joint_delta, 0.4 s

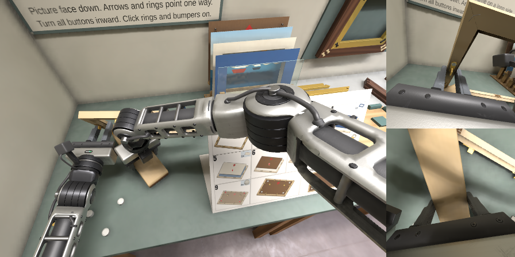R joints 75 -20 -110 61 -105 63 42, 389 191 37, 15 12 -98, 72 -69 3, 71. L joints -24 4 9 115 -7 -1 14, 440 307 130, 99 12 1, 12 -99 -2, 22. Torso joints 483. Base. Head 5 50. Camera 117 7 532, 64 6 -77, 9 -100 0

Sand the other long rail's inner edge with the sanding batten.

R511541494578455542876490 L495502498506507495508478
